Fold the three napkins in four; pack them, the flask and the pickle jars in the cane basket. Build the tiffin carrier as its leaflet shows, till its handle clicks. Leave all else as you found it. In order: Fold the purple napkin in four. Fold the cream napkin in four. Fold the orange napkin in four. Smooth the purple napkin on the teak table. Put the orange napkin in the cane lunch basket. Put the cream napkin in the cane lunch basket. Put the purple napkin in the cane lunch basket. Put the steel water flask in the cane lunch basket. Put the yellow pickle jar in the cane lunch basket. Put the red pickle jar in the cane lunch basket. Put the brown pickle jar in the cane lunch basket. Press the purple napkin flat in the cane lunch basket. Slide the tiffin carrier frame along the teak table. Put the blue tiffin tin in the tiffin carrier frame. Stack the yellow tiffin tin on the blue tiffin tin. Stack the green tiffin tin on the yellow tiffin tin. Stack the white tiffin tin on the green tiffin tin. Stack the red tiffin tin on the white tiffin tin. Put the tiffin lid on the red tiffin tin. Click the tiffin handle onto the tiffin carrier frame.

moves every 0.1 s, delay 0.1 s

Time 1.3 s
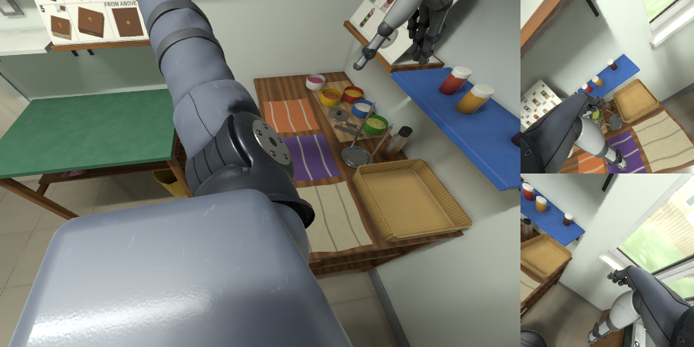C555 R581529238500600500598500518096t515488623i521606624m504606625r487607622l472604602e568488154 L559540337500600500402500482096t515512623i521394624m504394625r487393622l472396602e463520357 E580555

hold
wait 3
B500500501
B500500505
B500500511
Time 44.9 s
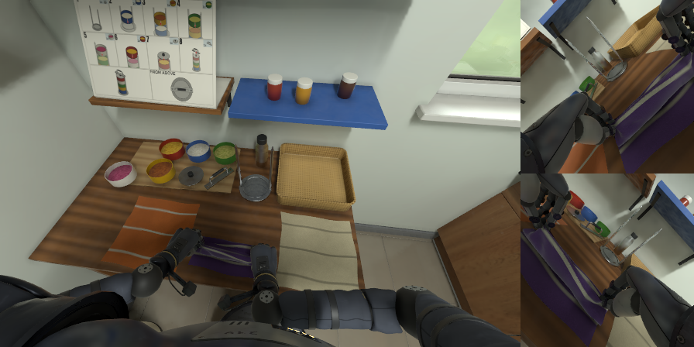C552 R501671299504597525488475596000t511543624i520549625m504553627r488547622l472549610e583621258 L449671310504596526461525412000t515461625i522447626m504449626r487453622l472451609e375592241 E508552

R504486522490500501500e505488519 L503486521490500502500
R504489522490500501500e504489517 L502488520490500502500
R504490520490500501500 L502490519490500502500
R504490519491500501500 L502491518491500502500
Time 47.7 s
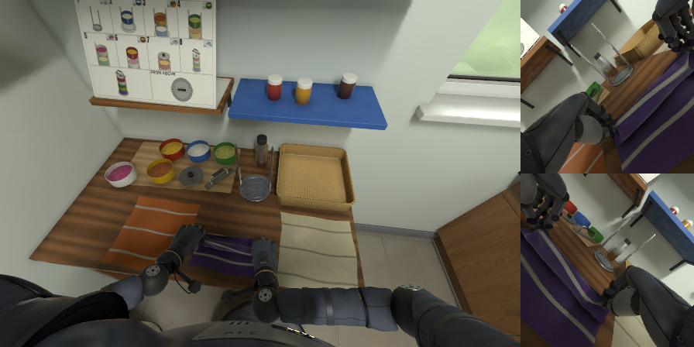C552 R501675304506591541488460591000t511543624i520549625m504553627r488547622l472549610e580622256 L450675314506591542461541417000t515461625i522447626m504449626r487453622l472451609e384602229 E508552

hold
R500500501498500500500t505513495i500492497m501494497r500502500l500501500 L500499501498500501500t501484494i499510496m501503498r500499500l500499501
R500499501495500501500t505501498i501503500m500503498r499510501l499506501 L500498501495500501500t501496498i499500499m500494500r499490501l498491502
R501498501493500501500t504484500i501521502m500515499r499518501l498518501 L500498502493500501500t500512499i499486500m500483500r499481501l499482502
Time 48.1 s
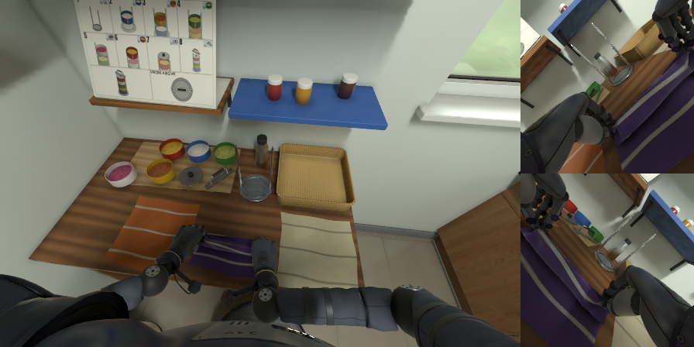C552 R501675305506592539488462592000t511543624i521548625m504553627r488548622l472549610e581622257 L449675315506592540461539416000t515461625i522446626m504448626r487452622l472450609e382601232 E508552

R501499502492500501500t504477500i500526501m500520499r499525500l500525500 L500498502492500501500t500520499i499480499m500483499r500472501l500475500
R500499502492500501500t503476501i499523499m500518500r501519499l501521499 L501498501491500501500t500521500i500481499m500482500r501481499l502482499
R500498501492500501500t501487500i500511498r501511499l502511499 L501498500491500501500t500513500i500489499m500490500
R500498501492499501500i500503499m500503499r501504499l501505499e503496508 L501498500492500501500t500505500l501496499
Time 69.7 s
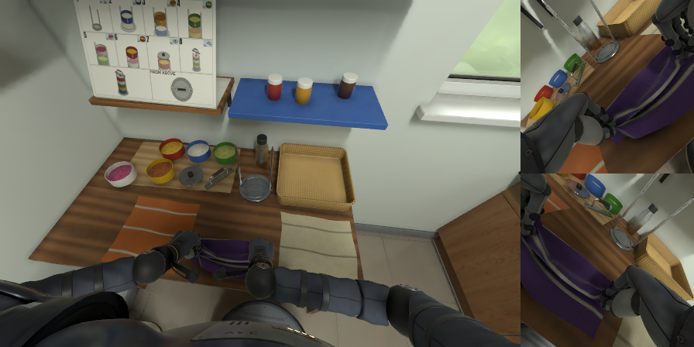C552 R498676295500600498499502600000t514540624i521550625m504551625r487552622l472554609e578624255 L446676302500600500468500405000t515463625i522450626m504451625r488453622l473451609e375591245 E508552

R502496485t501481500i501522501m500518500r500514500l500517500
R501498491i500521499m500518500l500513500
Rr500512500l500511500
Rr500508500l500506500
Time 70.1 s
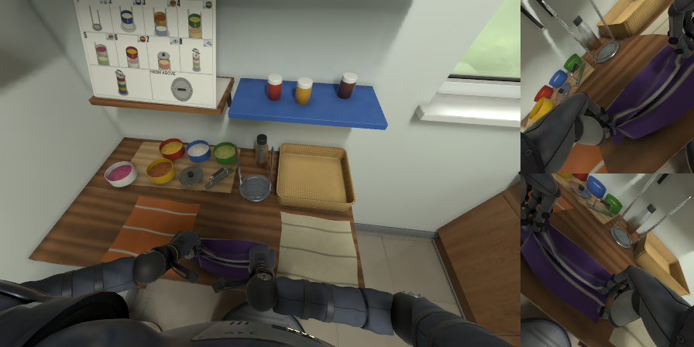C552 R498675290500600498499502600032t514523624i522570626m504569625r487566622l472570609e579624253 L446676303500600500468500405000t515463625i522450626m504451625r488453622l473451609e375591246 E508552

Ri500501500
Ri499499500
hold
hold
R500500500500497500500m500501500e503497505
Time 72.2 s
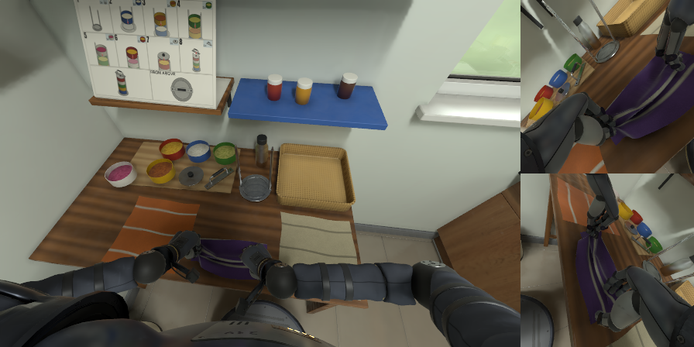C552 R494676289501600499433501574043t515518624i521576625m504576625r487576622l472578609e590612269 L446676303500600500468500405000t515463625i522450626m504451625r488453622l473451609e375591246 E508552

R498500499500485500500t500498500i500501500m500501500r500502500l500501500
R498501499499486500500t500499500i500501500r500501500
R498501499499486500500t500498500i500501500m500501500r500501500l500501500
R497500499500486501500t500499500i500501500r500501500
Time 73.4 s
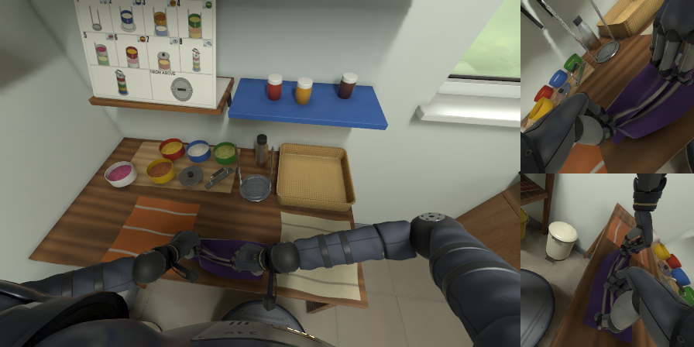C552 R491676288501600500403501523049t515515624i521579625m504579625r487579622l472581609e587595288 L446676303499600500468500405000t515463625i522450626m504451625r488453622l473451609e375591246 E508552

R499517499500498500500
R500513499
R501505500
hold
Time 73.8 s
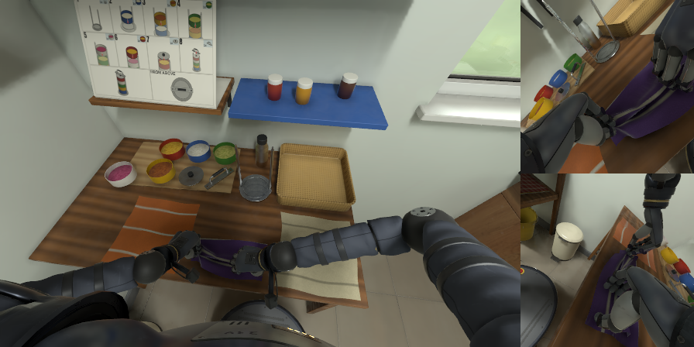C552 R491681288502600500402502519049t515515624i521579625m504579625r487579622l472581609e586596288 L446676303500600500468500405000t515463625i522450626m504451625r488453622l473451609e375591246 E508552

hold
hold
hold
R500501499
R500503499
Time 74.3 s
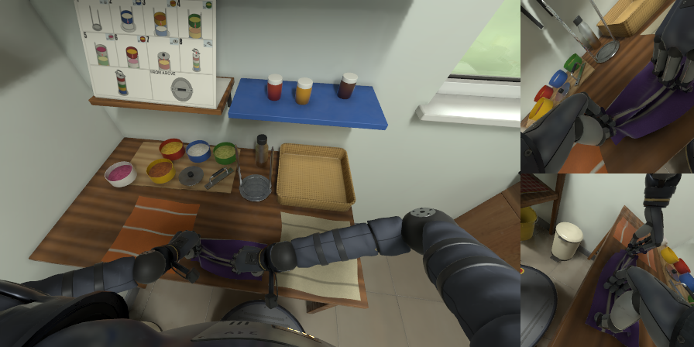C552 R491682288502600500402502519049t515515624i521579625m504579625r487579622l472581609e586597287 L446676303500600500468500405000t515463625i522450626m504451625r488453622l473451609e375591246 E508552

R500503500
R500503500
Ri500501500
Ri500502500
hold
Rt500504500i500497500m500497500r500496500l500497500
Rt500505500i500496500m500496500r500495500l500496500
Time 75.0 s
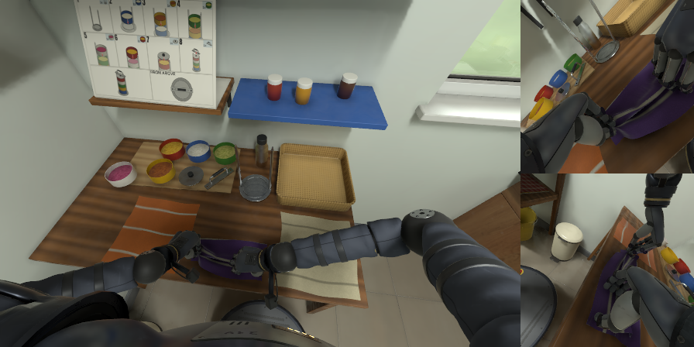C552 R491682288501600500402501519048t515515624i521578625m504578625r487579622l472581609e585597287 L446676303499600500468500405000t515463625i522450626m504451625r488453622l473451609e375591246 E508552

Rr500495500
Rt500504500i500496500m500496500r500495500l500496500
Rt500504500i500496500m500496500r500495500l500496500
R502503500i500496500m500496500r500495500l500496500
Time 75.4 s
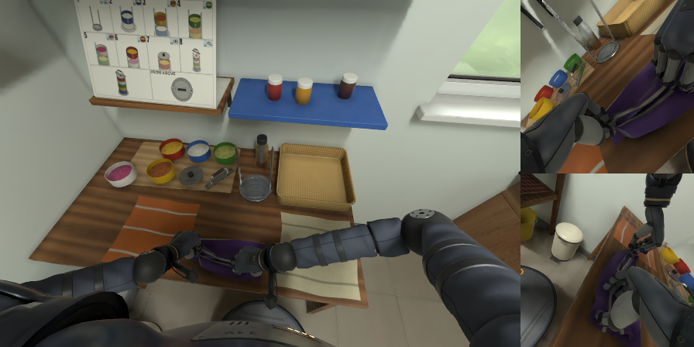C552 R491682288501600500402501519039t515520624i521575625m504573625r487572622l472576609e585597287 L446676303500600500468500405000t515463625i522450626m504451625r488453622l473451609e375591246 E508552

Rt500504500i500496500m500496500r500495500l500496500
Rt500504500i500496500m500496500r500495500l500495500
Rt500504500i500496500m500496500r500495500l500495500
Rt501505500i500496500m500496500r500495500l501495500
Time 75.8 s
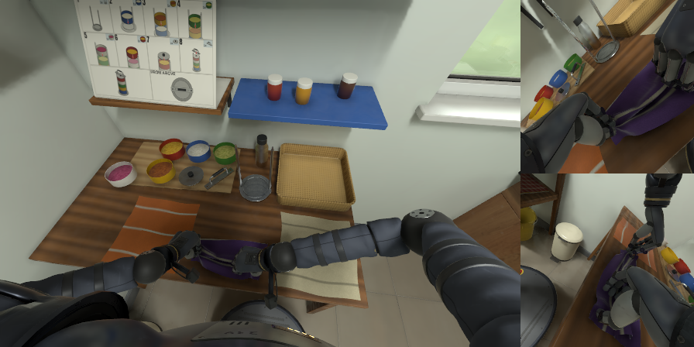C552 R491682288501600500402501519033t514523624i521572625m504568625r487566622l472570609e585597287 L446676303500600500468500405000t515463625i522450626m504451625r488453622l473451609e375591246 E508552

R502502500i500495500m500496500r500495500l501494500
Rt500505500m500496500r500495500l500494500
R501503500t500505500i500495500m500496500r500495500l500494500
Rt500505500i500495500m500496501r500495500l500494500
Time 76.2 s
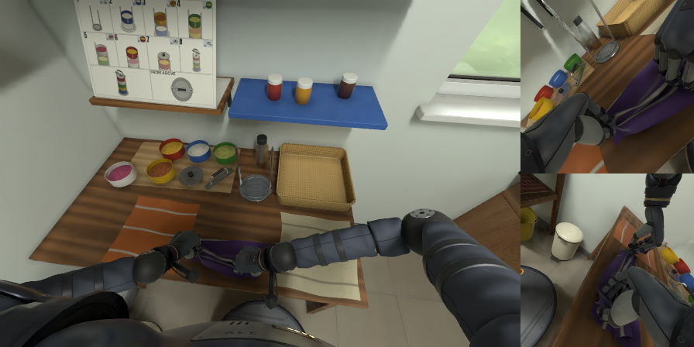C552 R491682288501600500402501519024t515527624i521569625m504563625r487560622l472563609e585597287 L446676303500600500468500405000t515463625i522449626m504451625r488453622l473451609e375591246 E508552

Rt500505500i500495500m500496501r500495500l500494500
Rt500505500i500494500m500495500r500495500l500494500
Rt500505500i500494500m500494500r500494500l500494500
Rt500505500i500493500m500494500r500494500l500494500
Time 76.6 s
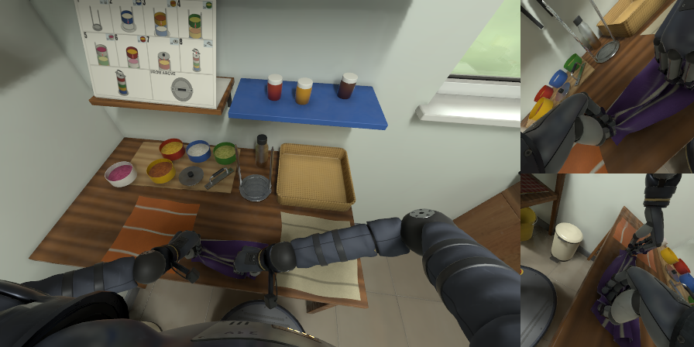C552 R491682288501600500402501519014t515533625i521565626m504558625r487554622l472556610e585597287 L446676303500600500468500405000t515463625i522450626m504451625r488453622l473451609e375591246 E508552

Rt500505500i500492499m500495500r500494500l500494500
Rt500505500i500491499m500494500r500495500l500495500
Rt500505500i500491499m500494499
Rt500506499i500492499m500494499
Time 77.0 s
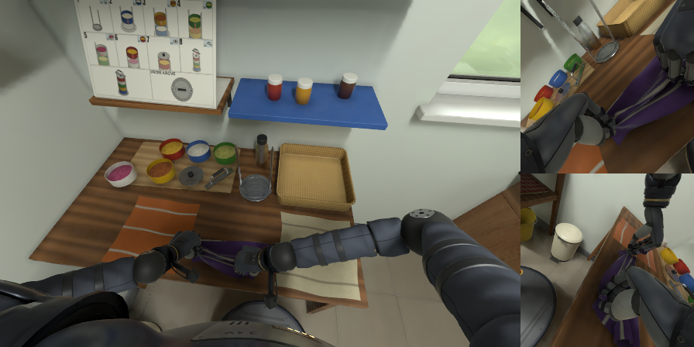C552 R490682288501600500402500519003t515538625i521559626m504553626r487548622l472549610e585597287 L446676303500600500468500405000t515463625i522449626m504451625r488453622l473451609e375591246 E508552

Rt500507500i500492499m500499499
R503503500t500507499i500495499
Rt500507499i500497499
Rt500505498i500494498m501496499
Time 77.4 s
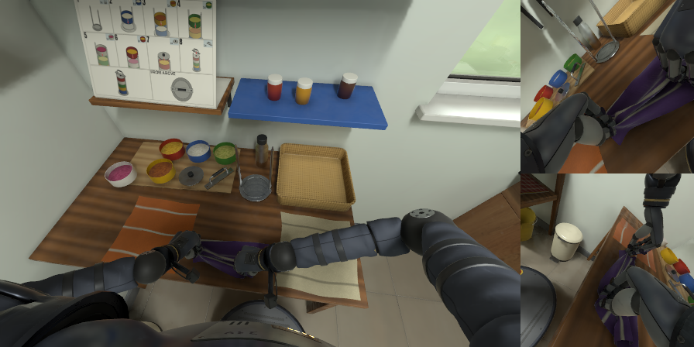C552 R490682288501600500402501519000t515542625i521558627m504554626r487547622l472549610e585597287 L447676302500600500468500405000t515463625i522449626m504451625r488453622l473451609e375591246 E508552

Rt500510496i499490497m501494498
Rt501515494i499487496m501493497
R502504499t501516494m500493497
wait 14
R503504499
hold
hold
hold
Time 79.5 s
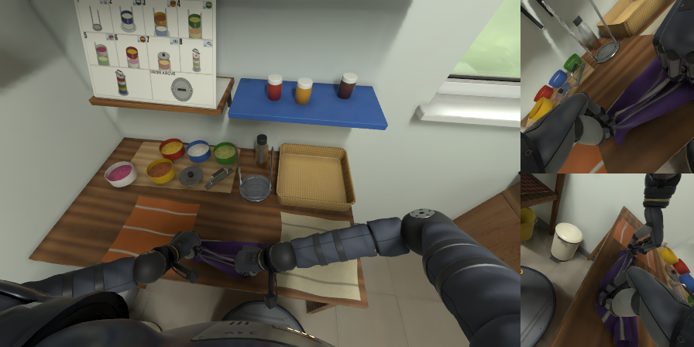C552 R490682288501600500402501519000t515542625i521556627m503552626r487547622l472549610e585597287 L447676302500600500468500405000t515463625i522449626m504451625r488453622l473451609e375591246 E508552

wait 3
R502497502 L500494502
R502491505 L501489504
R501485507 L501485505
R500482507 L501484506
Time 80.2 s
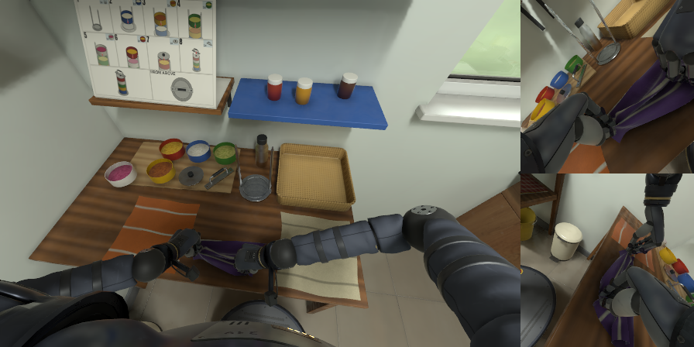C552 R491678289501600500402501519000t515543625i521555627m503552626r487547622l472549610e586594289 L447672304499600500468500405000t515463625i522449626m504451625r488453622l473451609e374589247 E508552

R500480508 L502484508
R500479509 L502484509
R501479511499500501500 L502484511
R502479515 L502483512
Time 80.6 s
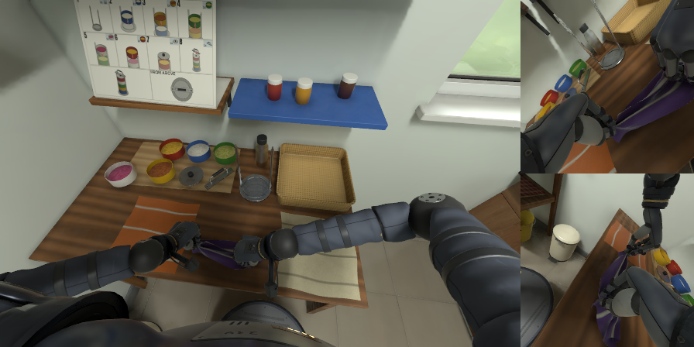C552 R491669294501600500402501519000t515543625i521555627m503552626r487547622l472549610e587587293 L448665308499600500468500405000t515463625i522449626m504451625r488453622l473451609e373587250 E508552

R502479517 L502483513
R503479517 L502483513
R503479517e499473512 L503482514
R503479518 L503481514
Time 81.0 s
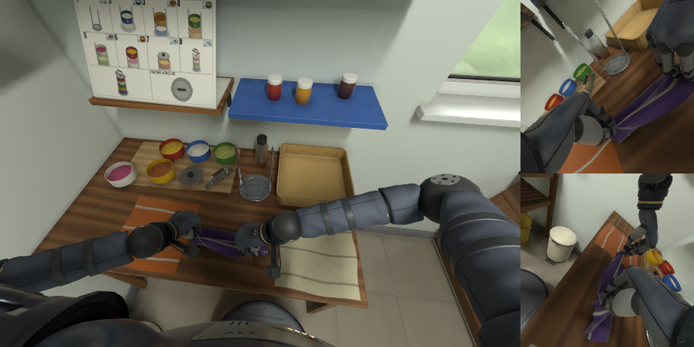C552 R492660301501600499402501519000t515543625i521555627m503552626r487547622l472549610e588577298 L449658313499600500468500405000t515463625i522449626m504451625r488453622l473451609e372585254 E508552

R503478518 L502481514
R503477518 L502481514
R503477518 L502481514
R503478518 L503481513
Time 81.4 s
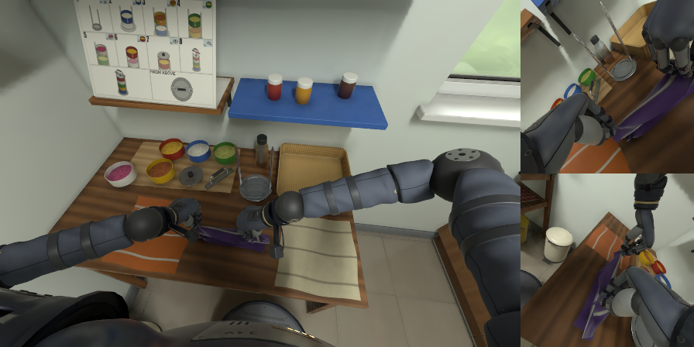C552 R493650309501600499402501519000t515543625i521555627m503552626r487547622l472549610e588565301 L450649320500600500468500405000t515463625i522449626m504451625r488453622l473451609e372583258 E508552

R503478518 L502479509
R503477516 L501478504
R502475510 L500477501
R500474503e501477501 L500478499
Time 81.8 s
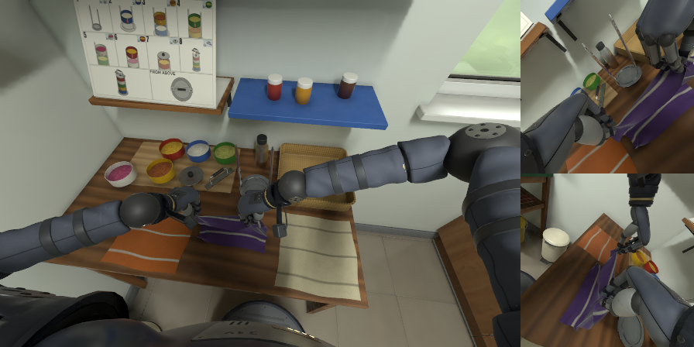C552 R495640315501600499402501519000t515543625i521555627m503552626r487547622l472549610e588554303 L450640322499600500468500405000t515463625i522449626m504451625r488453622l473451609e372580260 E508552

R500474500 L500478500
R500474499 L500479500
R500475500 L500480500
R500477500 L500480500
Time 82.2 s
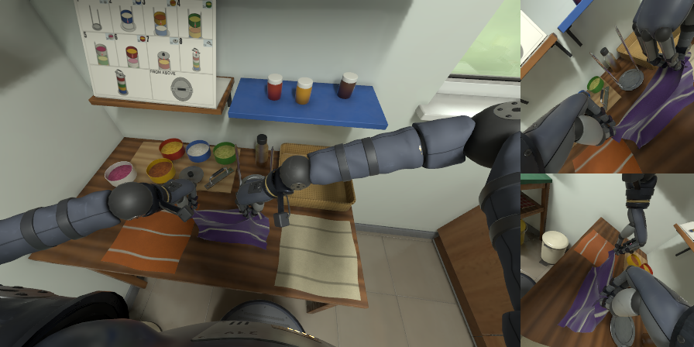C552 R495628315501600499402501519000t515543625i521555627m503552626r487547622l472549610e589545302 L450631322499600500468500405000t515463625i522449626m504451625r488453622l473451609e370576262 E508552

R500479500 L501482500
R500480500 L500483500
R499481500e501484498 L500485500
R500484500e501486498 L500487500
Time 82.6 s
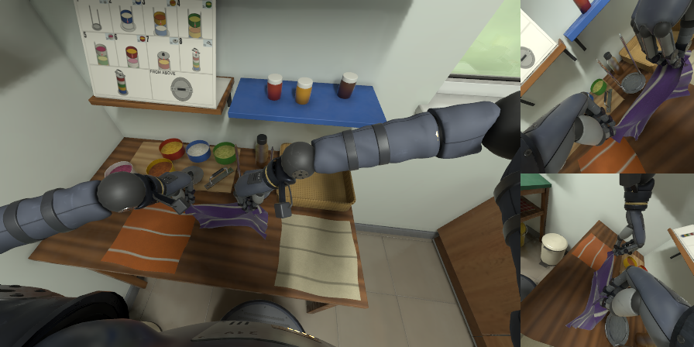C552 R494620316500600499402501519000t515543625i521555627m503552626r487547622l472549610e590539301 L450623322499600500468500405000t515463625i522449626m504451625r488453622l473451609e369572263 E508552

R500490500 L500492500
hold
hold
hold
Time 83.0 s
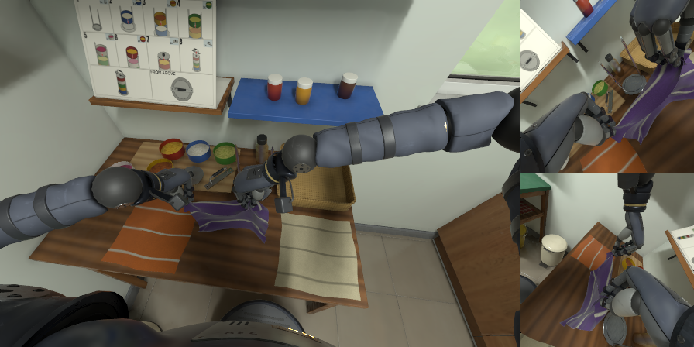C552 R494617316501600499402501519000t515543625i521555627m503552626r487547622l472549610e590537301 L450621322499600500468500405000t515463625i522449626m504451625r488453622l473451609e369572263 E508552

hold
hold
hold
hold
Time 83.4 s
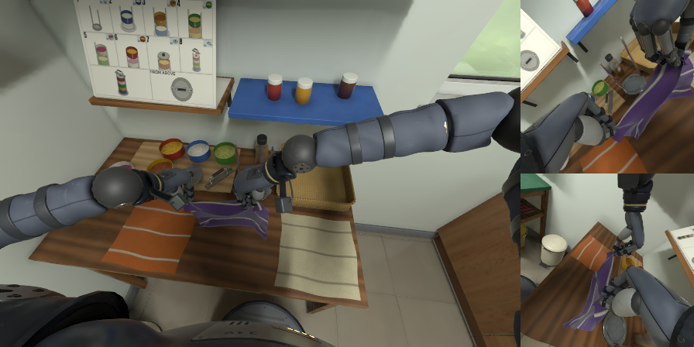C552 R494617316501600499402501519000t515543625i521555627m503552626r487547622l472549610e590537301 L450621322499600500468500405000t515463625i522449626m504451625r488453622l473451609e369572263 E508552

hold
hold
hold
hold
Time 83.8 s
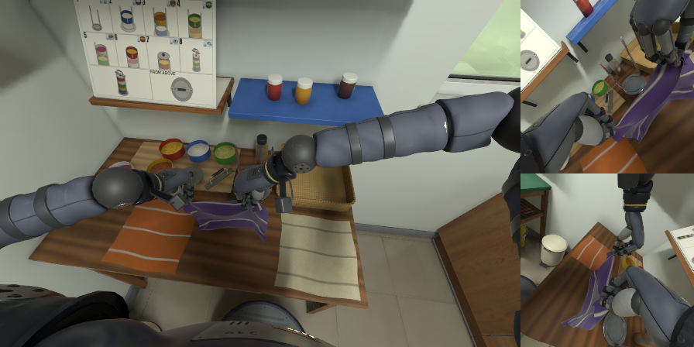C552 R494617316501600499402501519000t515543625i521555627m503552626r487547622l472549610e590537301 L450621322499600500468500405000t515463625i522449626m504451625r488453622l473451609e369572263 E508552

hold
hold
hold
hold
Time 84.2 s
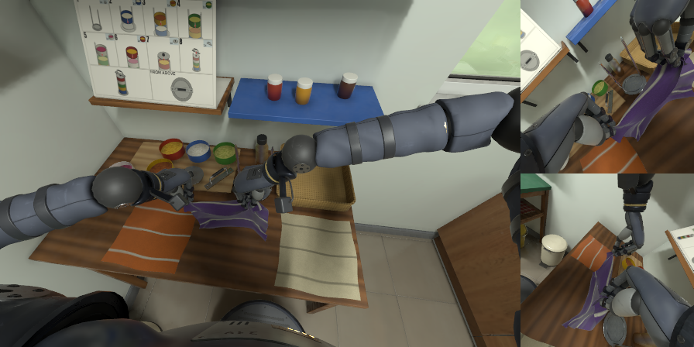C552 R494617316501600499402501519000t515543625i521555627m503552626r487547622l472549610e590537301 L450621322500600500468500405000t515463625i522449626m504451625r488453622l473451609e369572263 E508552

hold
hold
hold
hold
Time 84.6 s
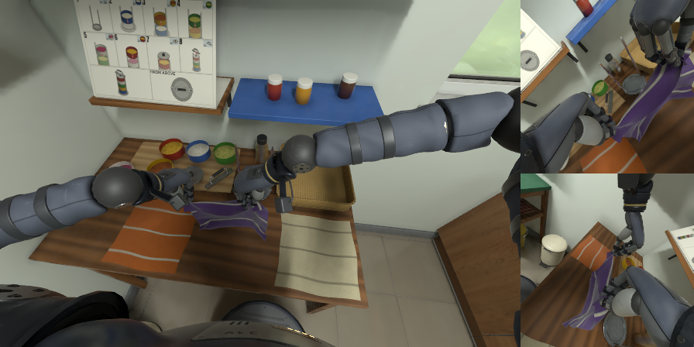C552 R494617316501600499402501519000t515543625i521555627m503552626r487547622l472549610e590537301 L450621322500600500468500405000t515463625i522449626m504451625r488453622l473451609e369572263 E508552

hold
hold
hold
hold
hold
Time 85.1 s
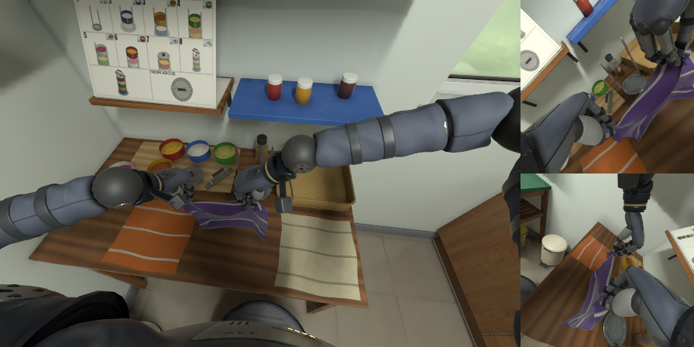C552 R494617316501600499402501519000t515543625i521555627m503552626r487547622l472549610e590537301 L450621322499600500468500405000t515463625i522449626m504451625r488453622l473451609e369572263 E508552

hold
hold
hold
hold
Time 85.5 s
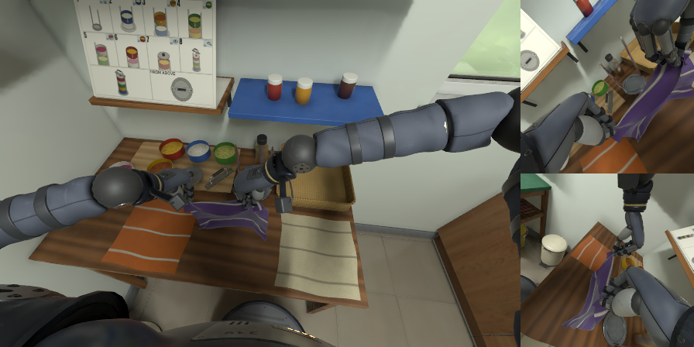C552 R494617316501600499402501519000t515543625i521555627m503552626r487547622l472549610e590537301 L450621322499600500468500405000t515463625i522449626m504451625r488453622l473451609e369572263 E508552

hold
R500505496 L500504497
R499509493 L499509493
R499512492501499500500 L499512491500500499500
R499513491 L499513490
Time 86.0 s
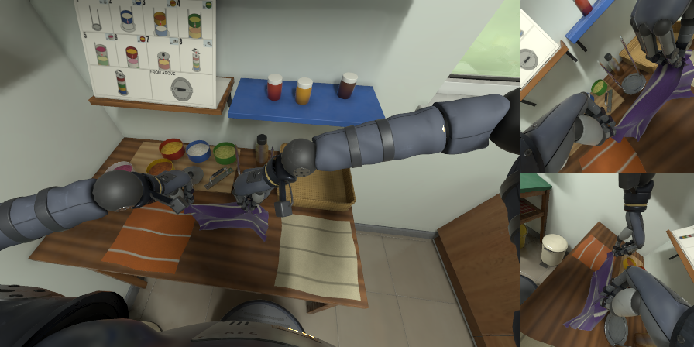C552 R494620314501600500402501519000t515543625i521555627m503552626r487547622l472549610e590539301 L450624320500600500468500405000t515463625i522449626m504451625r488453622l473451609e369571261 E508552

R498515490 L500514490
R498515491 L500514490
R499516495 L500515495
R500516499 L500516501
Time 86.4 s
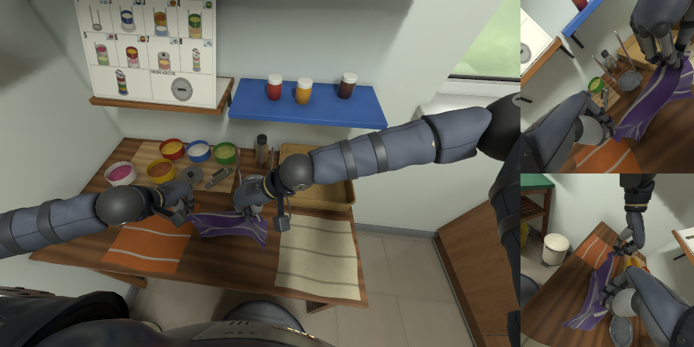C552 R493625310501600500402501518000t515543625i521555627m503552626r487547622l472549610e589543302 L450629317500600500468500405000t515463625i522449626m504451625r488453622l473451609e368571260 E508552

R501517506 L501517507
R502517511 L502517511
R503517515e495505502 L502516514e507516505
R503516516e494504503 L502516516
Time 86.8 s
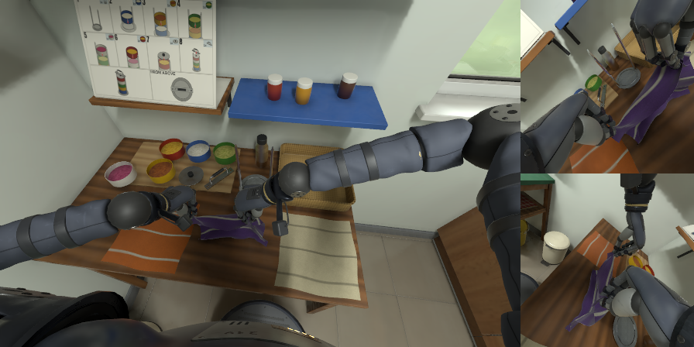C552 R494634313501600500402501518000t515543625i521555627m503552626r487547622l472549610e588549303 L450637320500600500468500405000t515463625i522449626m504451625r488453622l473451609e371578260 E508552

R503515517e494505502 L503515517
R502515517e494507502 L503515516
R502515518e494508502 L503515517500500500500
R503515518e496510501 L503515518
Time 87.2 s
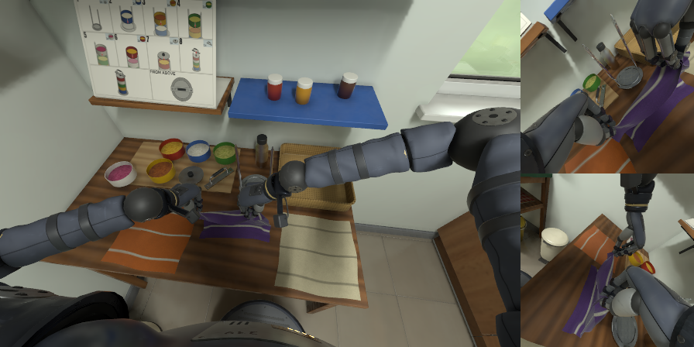C552 R495641321501600500402501518000t515543625i521555627m503552626r487547622l472549610e585551304 L451644327500600500468500405000t515463625i522449626m504451625r488453622l473451609e375586263 E508552

R503515517e498512500 L503514517
R503514517e497515500 L502514517
R503514517e499515499 L502514517
R502514517e497517499 L503514516
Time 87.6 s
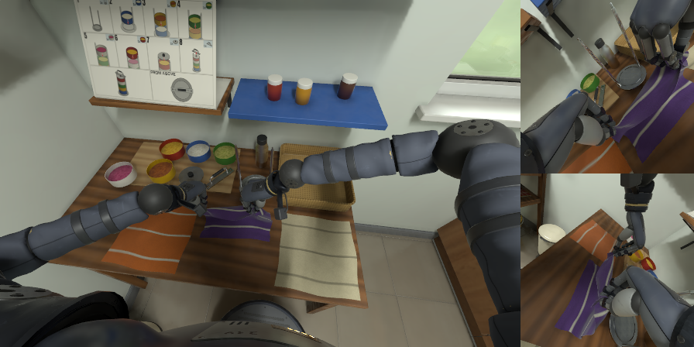C552 R496647328501600500402501518000t515543625i521555627m503552626r487547622l472549610e584558304 L452651335500600500468500405000t515463625i522449626m504451625r488453622l473451609e379592266 E508552

R502513516 L503513515
R503513515 L502513515
R503512515 L502512514
R502512514 L502511514
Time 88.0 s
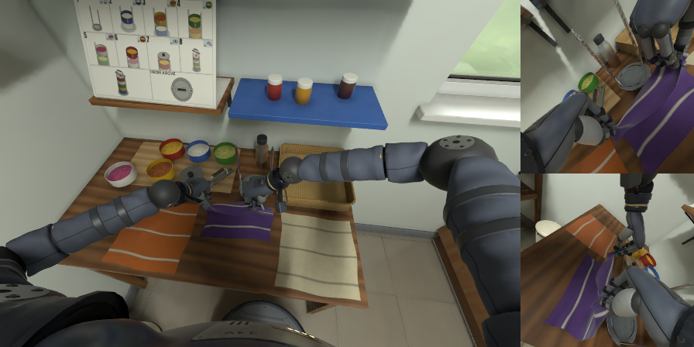C552 R497653335501600500402501518000t515543625i521555627m503552626r487547622l472549610e583566303 L453657341500600500468500405000t515463625i522449626m504451625r488453622l473451609e384596269 E508552

R501511513 L502511513
R501510512 L502511512
R501509512 L501509511
R502508510 L501508510
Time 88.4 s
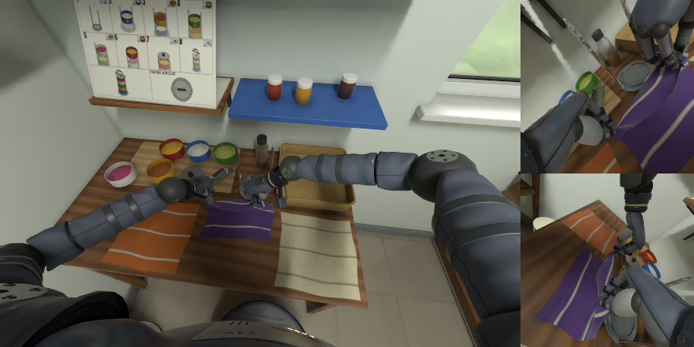C552 R498658341501600500402501518000t515543625i521555627m503552626r487547622l472549610e580572302 L454662347500600500468500405000t515463625i522449626m504451625r488453622l473451609e387599271 E508552

R501505506
L501501502
hold
hold
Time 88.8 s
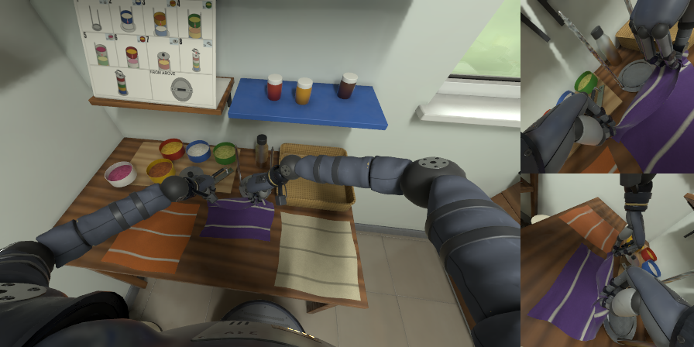C552 R498660343501600500402501518000t515543625i521555627m503552626r487547622l472549610e579574302 L454663349500600500468500405000t515463625i522449626m504451625r488453622l473451609e388600272 E508552

hold
R500500492 L499500492
R499501484e505492501 L497501485
R498502481e503491502 L497502482
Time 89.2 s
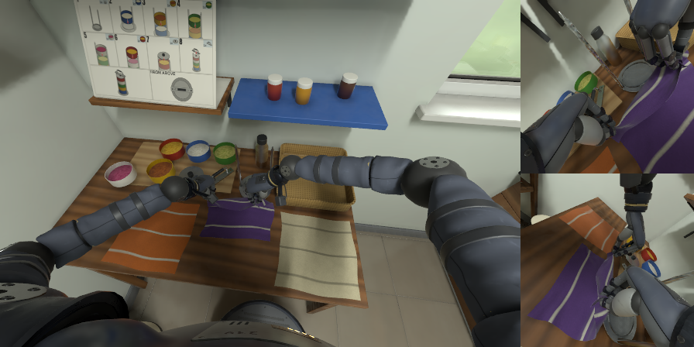C552 R498660341501600500402501518000t515543625i521555627m503552626r487547622l472549610e580572302 L454663347500600500468500405000t515463625i522449626m504451625r488453622l473451609e387600270 E508552

R497503481e501493502 L497502483
R497505482e503499499 L497504483
R498507483e504505497 L497506484
R498508484500500501500 L497507485
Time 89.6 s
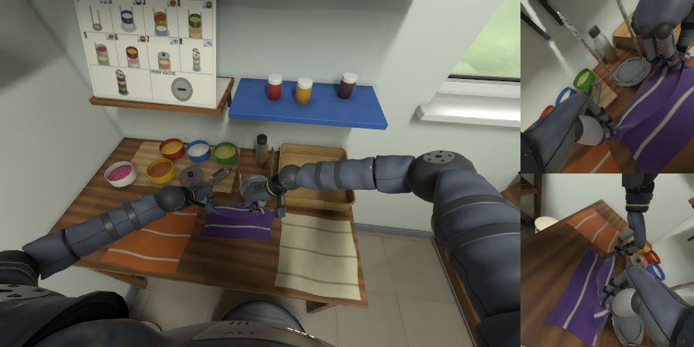C552 R497662333501600500402501518000t515543625i521555627m503552626r487547622l472549610e582572302 L453665340500600500468500405000t515463625i522449626m504451625r488453622l473451609e384599265 E508552

R498509484 L498507486
R498510485e501507498 L498508486
R498511486e503513495 L498509487
R498512488e502513495 L498510489
